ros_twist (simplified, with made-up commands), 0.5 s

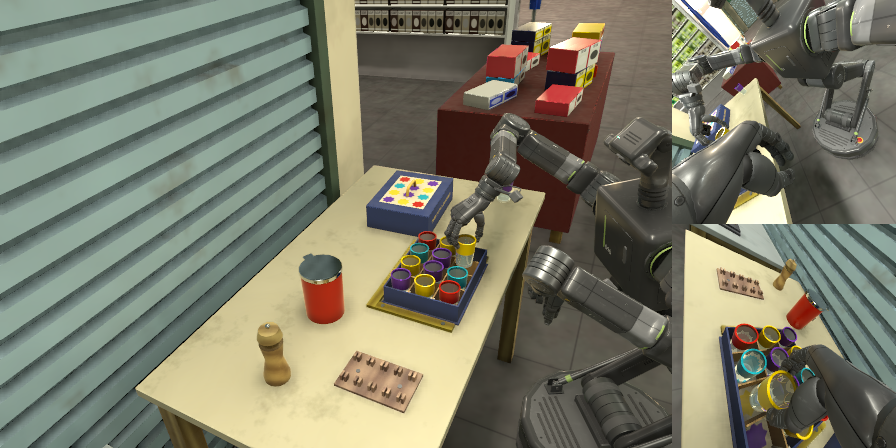R 498 -71 151, 0 0 -100, 96 27 0, 50, tips 15 13 125, 24 78 126, 6 78 126, -10 43 56, -22 42 51. L 402 298 192, 0 0 -100, 47 88 0, 10, tips 14 -35 124, 24 -59 125, 6 -59 125, -10 -40 66, -22 -39 60. Base. Camera 814 1123 970, 4 -85 -52, -100 1 -8

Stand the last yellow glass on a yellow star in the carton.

right_twist: {linear: {x: -0.002, y: 0.003, z: -0.103}, angular: {x: -0.01, y: 0.00, z: 0.00}}
right_gripper: {position: 0.035}
right_thumb: {thumb_x: 0.000, thumb_y: 0.000, thumb_z: 0.000}
right_index: {index_x: 0.000, index_y: 0.000, index_z: 0.000}
right_middle: {middle_x: 0.000, middle_y: 0.000, middle_z: 0.000}
right_ring: {ring_x: 0.000, ring_y: 0.000, ring_z: 0.000}
right_little: {little_x: 0.000, little_y: 0.000, little_z: 0.000}
left_twist: {linear: {x: 0.000, y: 0.000, z: 0.000}, angular: {x: 0.00, y: 0.00, z: 0.00}}
left_gripper: {position: 0.010}
left_thumb: {thumb_x: 0.000, thumb_y: 0.000, thumb_z: 0.000}
left_index: {index_x: 0.000, index_y: 0.000, index_z: 0.000}
left_middle: {middle_x: 0.000, middle_y: 0.000, middle_z: 0.000}
left_ring: {ring_x: 0.000, ring_y: 0.000, ring_z: 0.000}
left_little: {little_x: 0.000, little_y: 0.000, little_z: 0.000}
cmd_vel: {linear: {x: 0.000, y: 0.000}, angular: {z: 0.000}}
